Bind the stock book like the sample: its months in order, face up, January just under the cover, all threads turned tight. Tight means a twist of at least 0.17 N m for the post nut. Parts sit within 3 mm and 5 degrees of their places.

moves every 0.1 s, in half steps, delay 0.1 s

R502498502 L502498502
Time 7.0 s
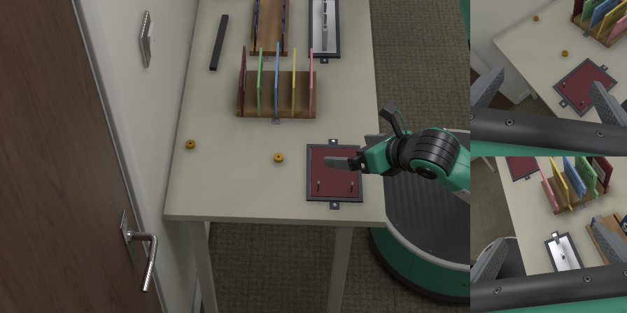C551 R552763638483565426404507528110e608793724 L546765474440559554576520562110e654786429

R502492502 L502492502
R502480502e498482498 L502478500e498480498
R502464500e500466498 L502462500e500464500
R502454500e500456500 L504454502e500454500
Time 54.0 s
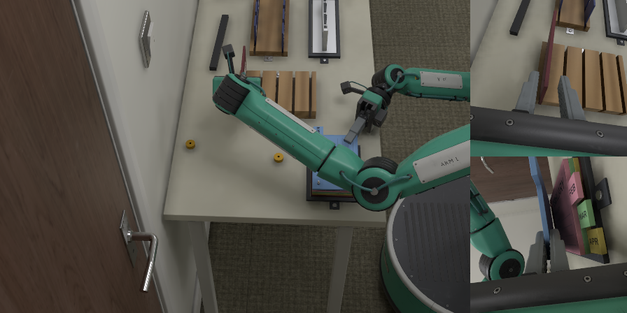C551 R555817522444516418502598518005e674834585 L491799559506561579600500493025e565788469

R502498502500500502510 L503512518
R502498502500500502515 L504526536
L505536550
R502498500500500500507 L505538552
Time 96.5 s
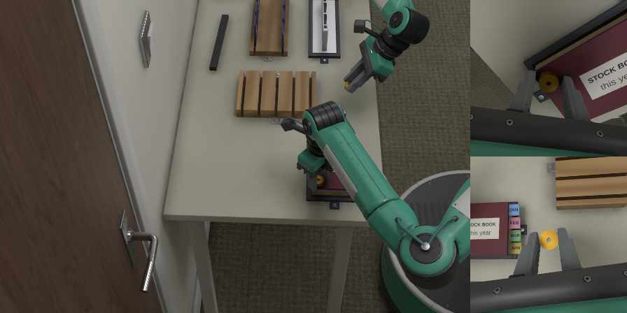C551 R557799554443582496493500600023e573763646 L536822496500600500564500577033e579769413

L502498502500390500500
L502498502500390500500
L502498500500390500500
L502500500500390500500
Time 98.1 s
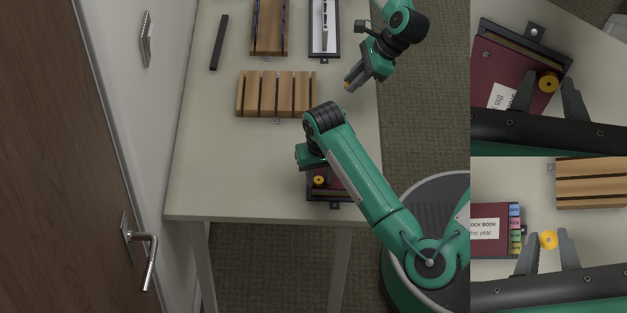C551 R557799554443582496493500600023e573763646 L536822496500600500400500494024e583785418

L502500500498608500500
L502500500498610502500
L502500500500610500500
L502500500500610500490
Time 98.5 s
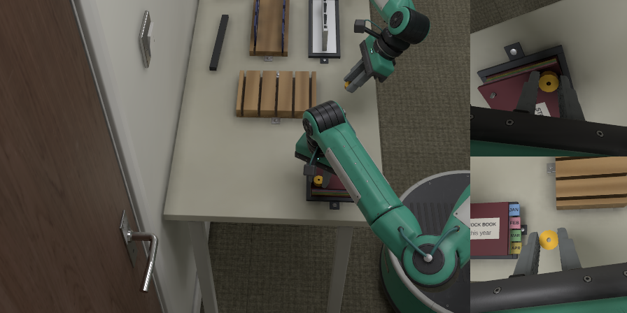C551 R557799554443582496493500600023e573763646 L536822496500600500421500561024e582780416

L500500500500610500500
L500500502500610502500e490472495
L502500502498610502500
L502502502498610502500
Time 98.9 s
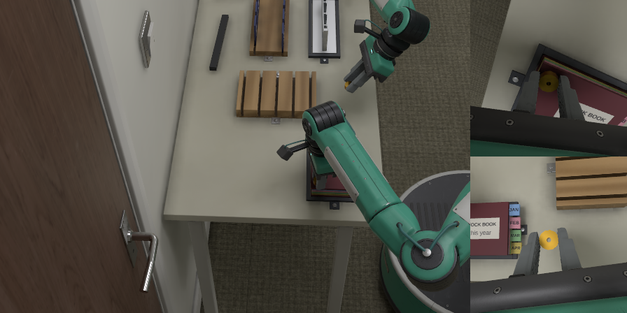C551 R557799554443582496493500600023e573763646 L536822496500600500492500600024e580775414

L502502502500610500500
L502502502500610500500
L502502502500610500500
L502502502498610500500
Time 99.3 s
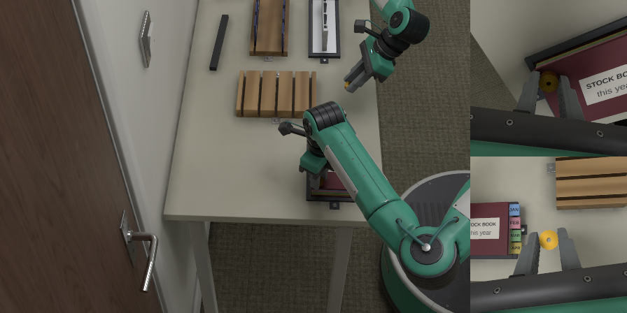C551 R557799554443582496493500600023e573763646 L536822496500600500568500574024e579770413

L502502502498610500500
L502502502500610500500
L502502502500610500500
L502502504500610500500
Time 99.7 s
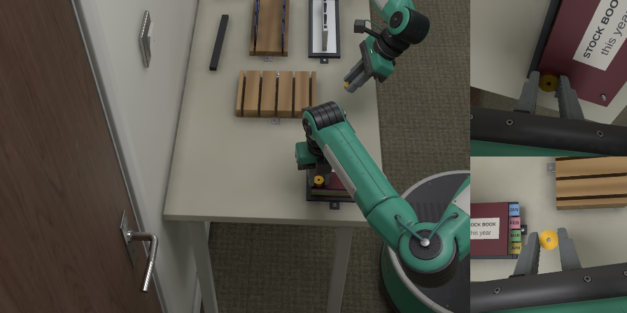C551 R557799554443582496493500600023e573763646 L536822495500600500600500500024e578766413

L502502504500610500500
L502502504500610502500
L502502504500610502500
L502502504500610500500
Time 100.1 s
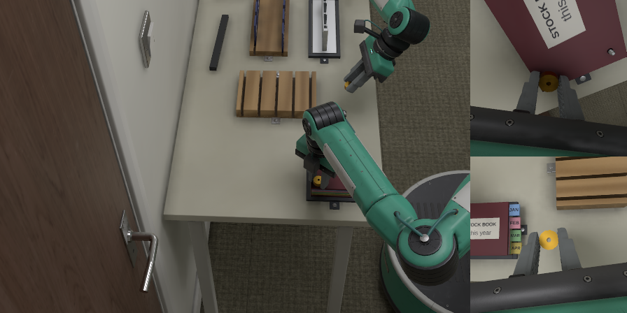C551 R557799554443582496493500600023e573763646 L536822495500600500568500427024e577763412

L502502502498610500500e492482502
L502500502500610502500
L502500502500612500500
L502500502500612500500
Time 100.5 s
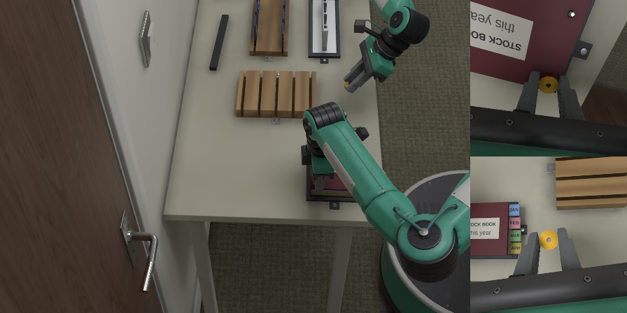C551 R557799554443582496493500600023e573763646 L536823495500600500483500401025e576758412

L502500504500612500490
L502498504500604502490
L502498504500566502490
L504498504500526500500
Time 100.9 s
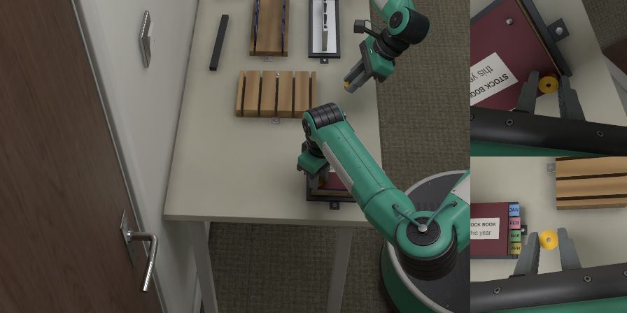C551 R557799554443582496493500600023e573763646 L536823495500600500426500432025e575757412

hold
L502498504
hold
hold
L502498504500456500510
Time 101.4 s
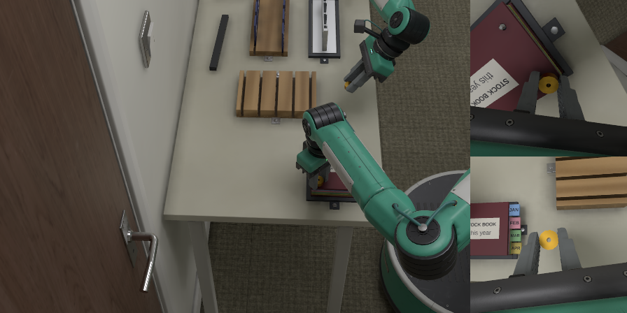C551 R557799554443582496493500600023e573763646 L536823495500600500423500437024e575756412

L502496504500412500500
L502496502500396500500
L502498500502404500500e502508500
L502498500502440500500
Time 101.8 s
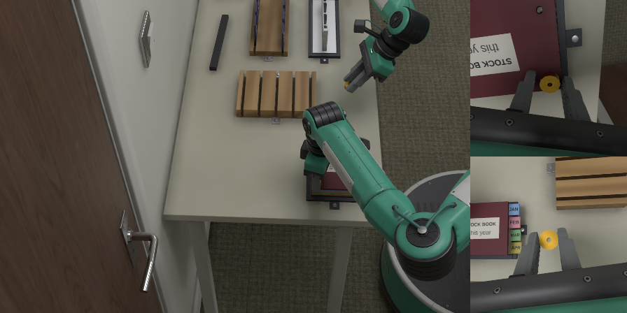C551 R557799554443582496493500600023e573763646 L536823496500600500472500404034e575758412

L502498500500478500500
hold
hold
L502498502500530500484
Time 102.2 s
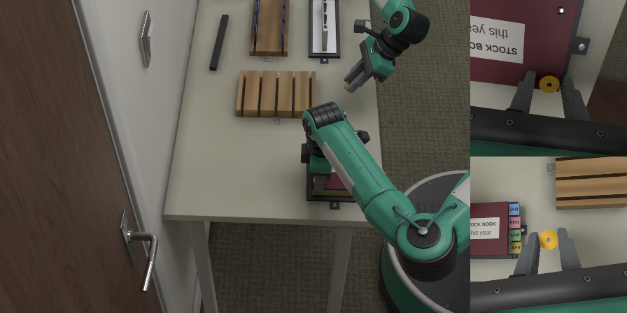C551 R557799554443582496493500600023e573763646 L536823496500600500490500400034e576759412

L502498502500558500500
L502498502500568502500
L502498502500564502500
L502498502500542500500
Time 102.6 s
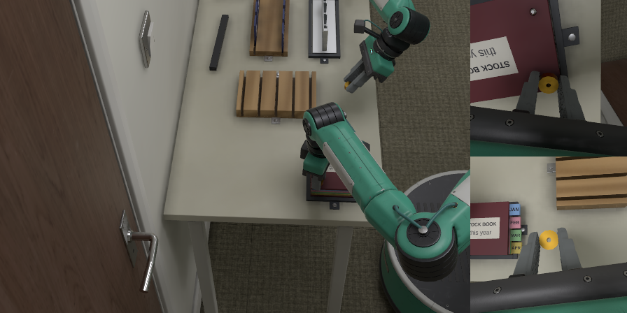C551 R557799553443582496493500600023e573763646 L536823495500600500448500415024e575757412

hold
L502498504500504500490
hold
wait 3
L502498504500530500500
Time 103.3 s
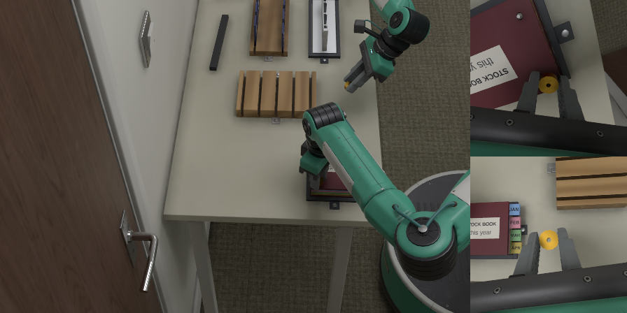C551 R557799553443582496493500600023e573763646 L536823495500600500442500419024e575757412

L502498504500554500500
L504498504500540500500
hold
L502498504500504500500
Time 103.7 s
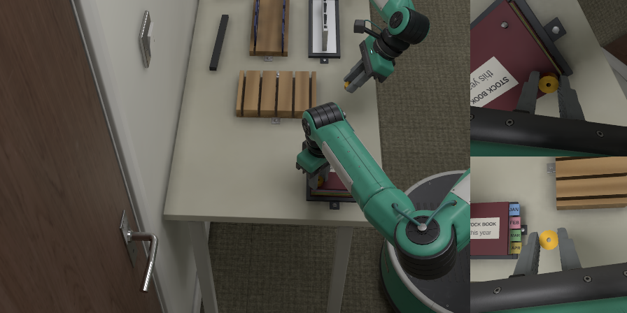C551 R557799554443582496493500600023e573763646 L536823495500600500424500435024e575756412

hold
hold
L502498502500500500514
hold
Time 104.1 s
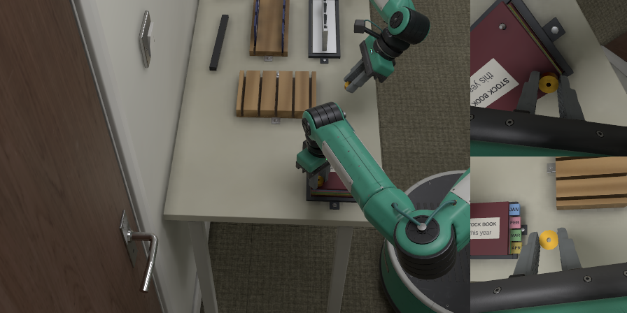C551 R557799554443582496493500600023e573763646 L536823496500600500423500436024e575756412

L502498502
hold
R502500496 L502492500
R503502476500496502500 L502470498502498502500
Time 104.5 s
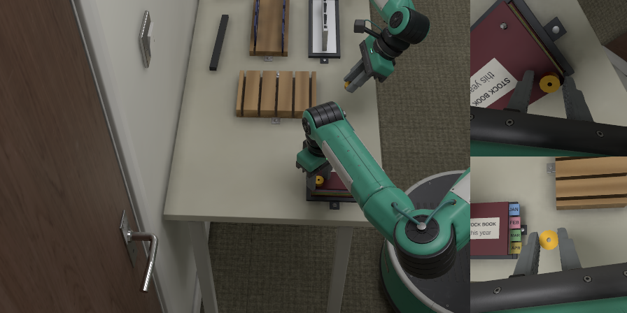C551 R557799554443582496493500600023e573763646 L536823496501600500423500436038e575756412

R505504450500490502500 L500448494504496502522
R506508422500484500500 L499448480512488505500
R507512403500480500500 L498460464520478507500
R506512395500480500500e473508415 L495470456525474509500
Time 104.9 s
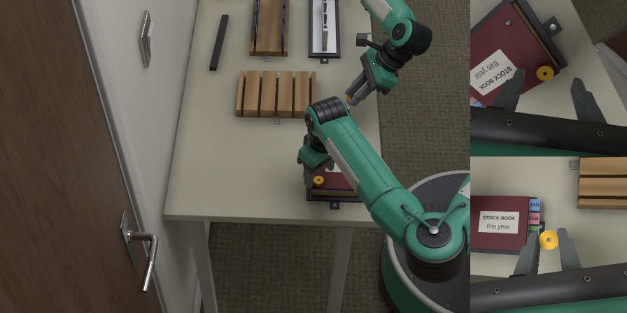C551 R558801538443582490482499598023e567766632 L536813492497600509429504430060e581752404

R508512393498480500500e477504413 L495474454527474509500
R508512395498478500500e481504419 L495476456527474509500
R506512397498478500500e487506421 L493474456527474509500
R506510399498478500500e491504420 L494474458527474509500
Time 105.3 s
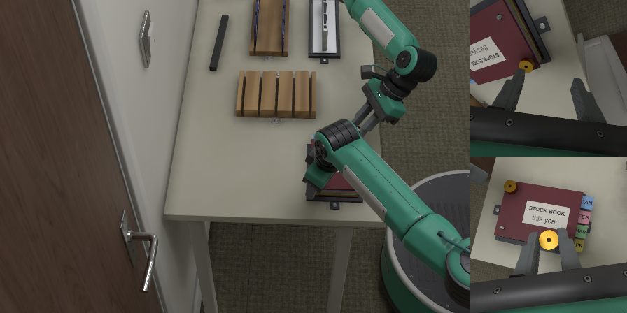C551 R559804517445582483469499595023e564766617 L534808483488596524442513420060e592751395

R507512403498480500500 L493474456525472511500
R508518423498484500500 L493472456525472511500
R505522450500488500500 L493472456527474509500
R503514478500492500500 L494472458527474509500
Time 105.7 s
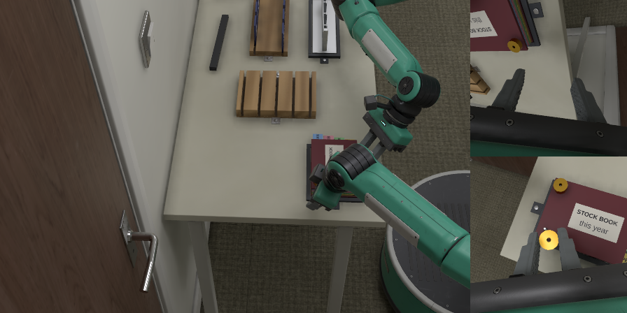C551 R560808497449582475456499590023e563768600 L532802471473587540460528413060e612748383

L493472456527474509500
R502498502 L493472456527474510500
L493472454525474511500
L495472452525474509500
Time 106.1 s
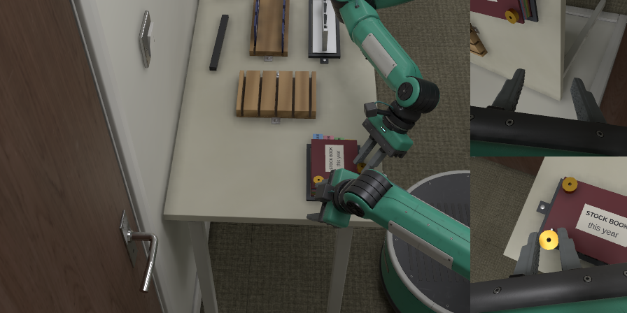C551 R560809496449582474455500589023e563768599 L530796461458576550475543413060e627743378

L493472454525474509500
L494476462523478509500
L496480472516484507500
L499490484508490504500
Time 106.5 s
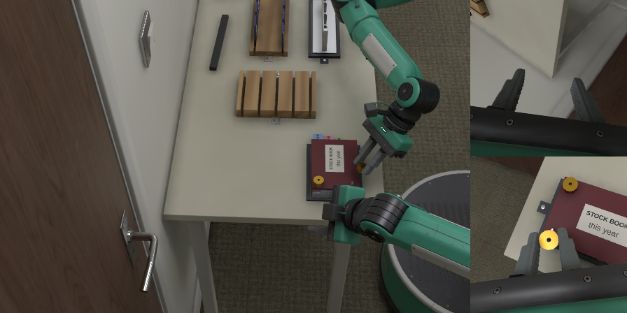C551 R560809496449582474455500589023e563768599 L529792453446566553485555418060e635740376

hold
L502498502500500500500
hold
hold
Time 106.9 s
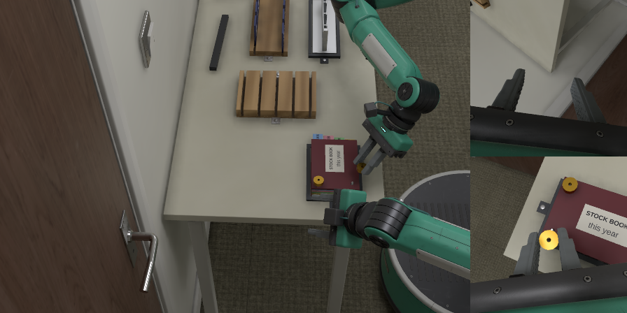C551 R559809496449582474455500589023e563768599 L529791452445564553487556418060e638739375

hold
hold
L502496504
L502496506
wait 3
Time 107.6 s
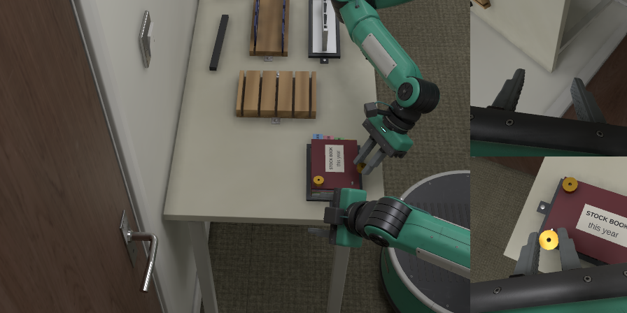C551 R560809496449582474455500589023e563768599 L529791452445564553487556418060e638739375

R492512498
R484526497
R480532497
R482530497
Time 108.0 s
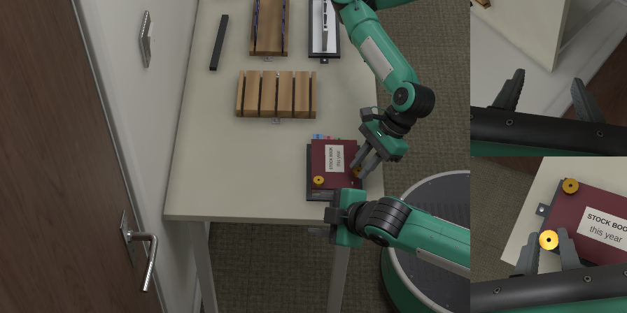C551 R557813496449582474455500589023e563770599 L529791452445564553487556418060e638739375

R490526499
R498520500500502500500
R502518502500516500500
R502516502500530500500
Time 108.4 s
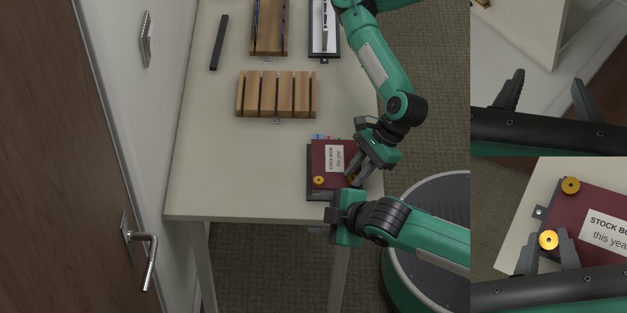C551 R555819495448582477459500591023e565774598 L529791452445564553487556418060e638739375

R502510504500536500500e508516461
R502506504500538500500e500494460
R502506504500538500500e495480456
R502506504500538498500e495476456
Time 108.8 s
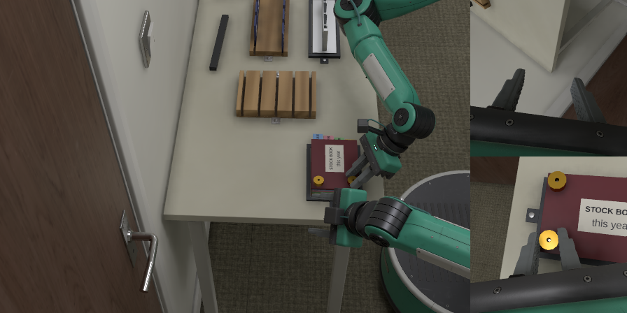C551 R555820495443582490482500598023e565774592 L529791452445564553487556418060e638739375

R504506504500536498500e495470456
R504506504500534498500e494464458
R504506504500522498500
hold
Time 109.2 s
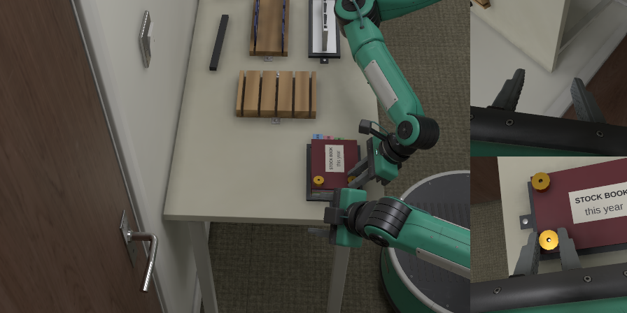C551 R554820495442582505508500600023e564767583 L529791452445564553487556418060e637739375

hold
hold
R502506502500500498514
hold
R502500502
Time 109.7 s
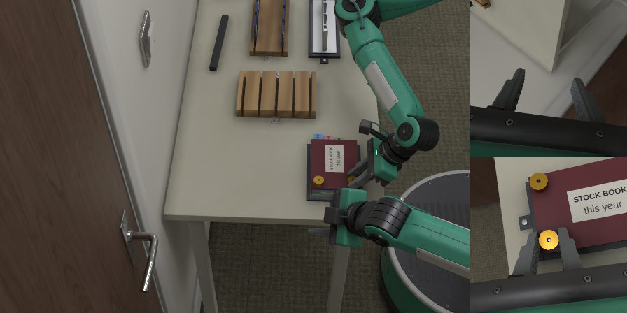C551 R555821495443582505509500600037e564767582 L529791452445564553487556418060e638739375

hold
hold
R502498502499500490500
R502500502499500480500
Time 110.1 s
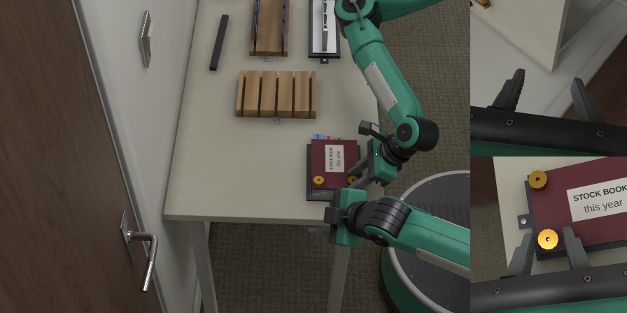C551 R555821496443582505509500600037e564767582 L529791452445564553487556418060e638739375

R502502502496500472500
R502502502496500466500
R502500502496500462500
R504498502496500462500
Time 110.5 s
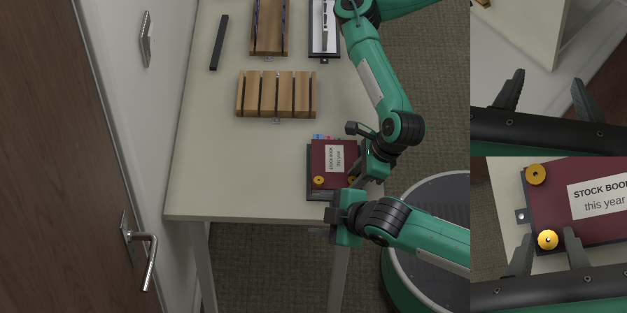C551 R555821496464593504509500600037e564770586 L529791452445564553487556418060e638739375

R504498502496500462500
R504498502496500462500
R504498502496500468500
R504498502499492476497
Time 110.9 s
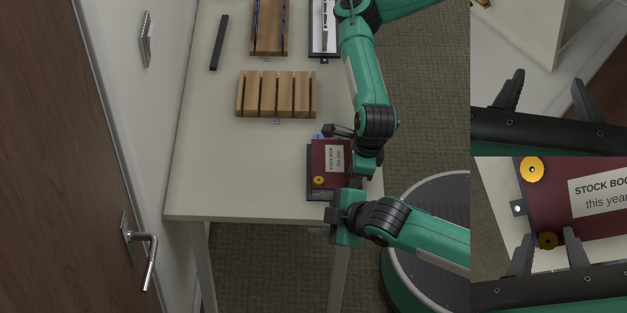C551 R555821495492600501509500600037e565773587 L529791452445564553487556418060e638739375

R504498500499454488500
R504498500500414496500
R502498502500394500500
R500498502498390502500
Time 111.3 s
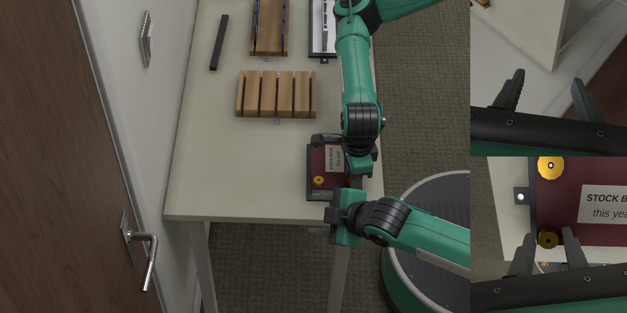C551 R556821495500600500466500594034e564769587 L529791452445564553487556418060e638739375

R500498502498390500500
R502498502500390500500
R502498500500390502500
R502498502500390502500
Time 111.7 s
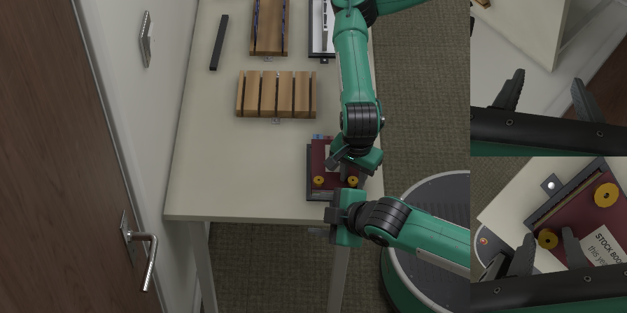C551 R556821495500600500408500539034e562763588 L529791452445564553487556418060e638739375

R502498502498390500500
R502498502498390500500
R502498502500392500500
R502498502500392500500e498486494
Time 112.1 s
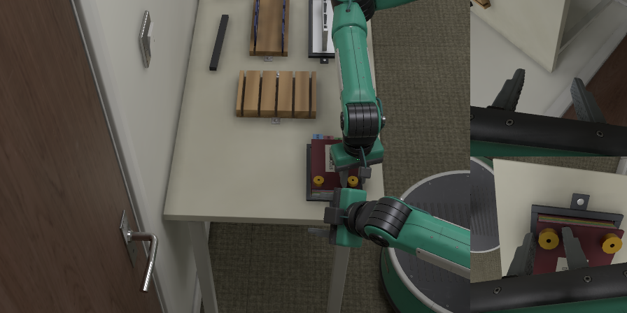C551 R556821495500600500405500468034e561759588 L529791452445564553487556418060e638739375

R502498500500390500500
R502498502500390500500
R502496502500390500500
R502496502498390500500
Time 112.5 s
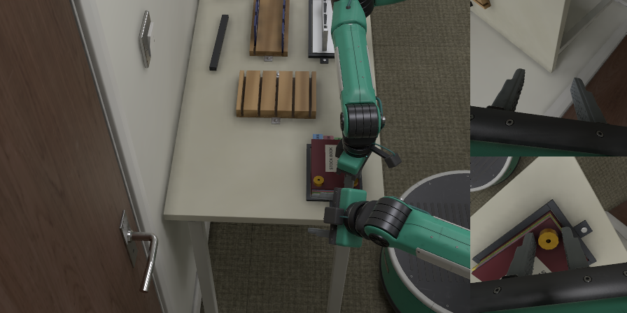C551 R556821495500600500459500409034e560756587 L529791452445564553487556418060e638739375

R502498502498390500500
R502500502500390502500e500496496
R502498502500392502500
R502498502500392500500
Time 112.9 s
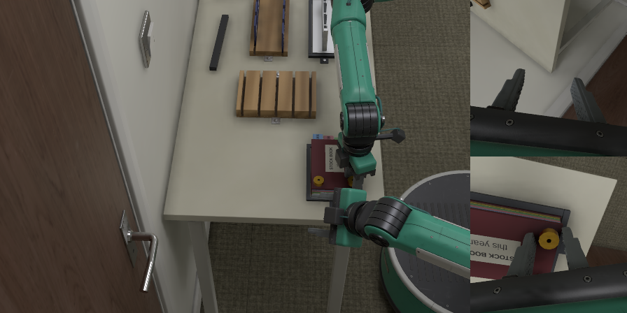C551 R556821495500600500540500408034e560753587 L529791452445564553487556418060e638739375

R500498502500390500500
R502498500500398500500
R502498502500436500500
hold
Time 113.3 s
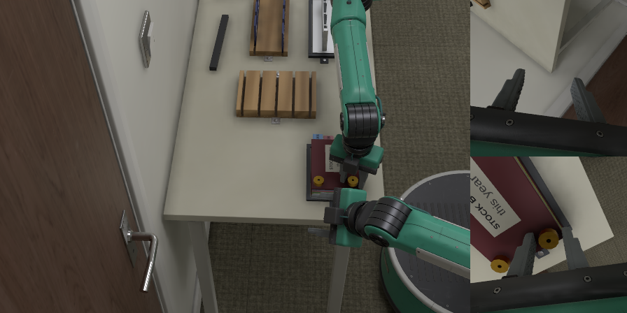C551 R556821495500600500593500464034e559750586 L529791452445564553487556418060e638739375

hold
hold
hold
R502498502500544500483
R502498502500586500500
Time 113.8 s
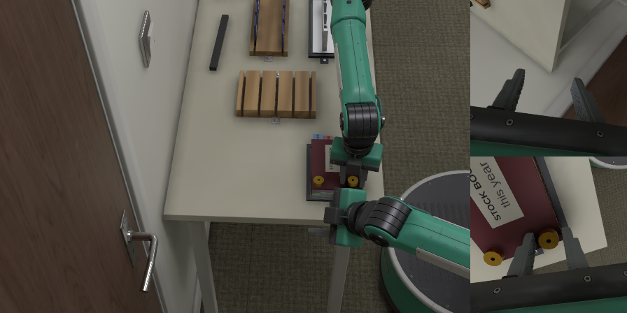C551 R556821495500600500596500474034e559750586 L529791452445564553487556418060e638739375

R502498502500602500500
R502500502500604500500
R502500502500606500500
R502500502500606500500e504520500
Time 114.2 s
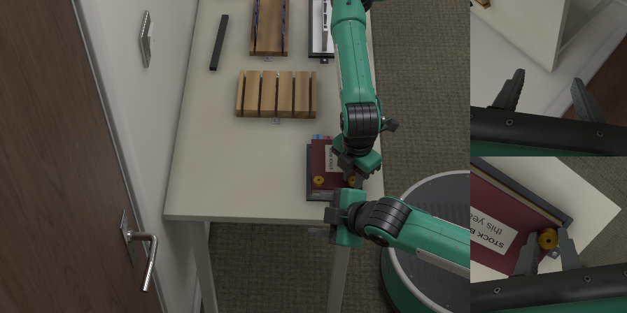C551 R556821495500600500548500412024e560752587 L529791452445564553487556418060e638739375

R502500502500604500490
R502500502500604500500
R502500502500604500500
R502502502500606498500
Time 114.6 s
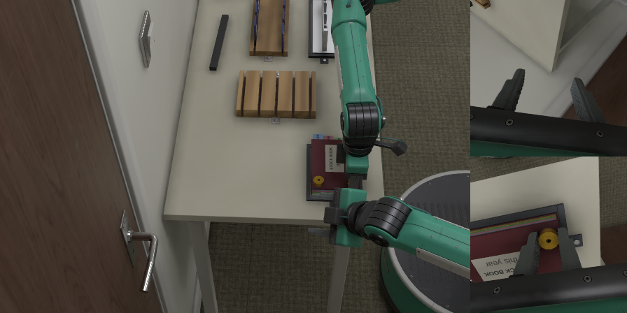C551 R556821495500600500481500402024e560755587 L529791452445564553487556418060e638739375

R502502502500606498500
R502502502500604500500
R502502502500604500500
R502502502500604498500
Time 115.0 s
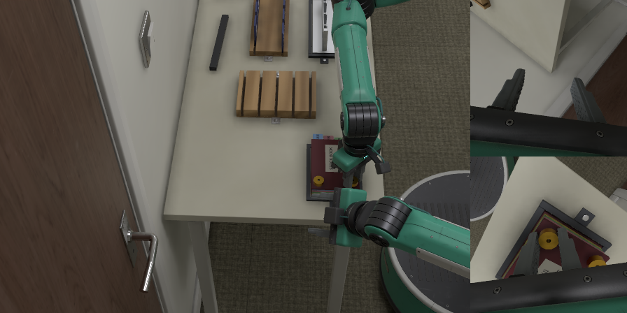C551 R556821495500600500412500453024e561759588 L529791452445564553487556418060e638739375

R502502502500604498500
R502502502502606500500e508528496
R502502502502606500500
R502502502500604498500
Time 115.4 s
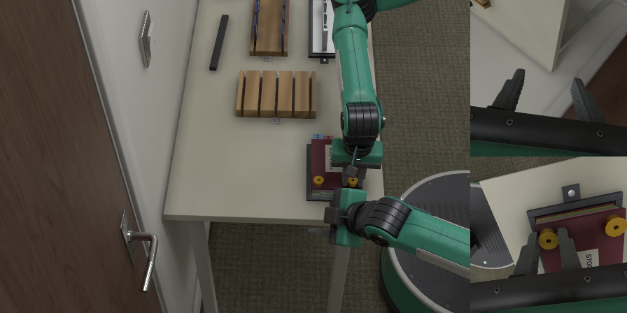C551 R556821495500600500402500520024e562763588 L529791452445564553487556418060e638739375

R502502502500604500500
R502502502500604500500
R502502502500604500500
R502502504500606500500
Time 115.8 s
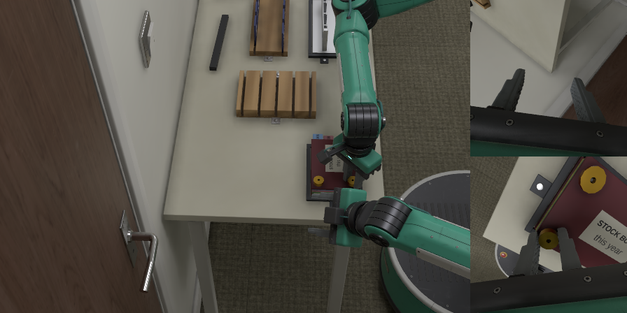C551 R556821495500600500445500583024e563767588 L529791452445564553487556418060e638739375

R502502504500606498500
R502502504500604498500
R502502504500604500500e516536491
R502502504502606500500
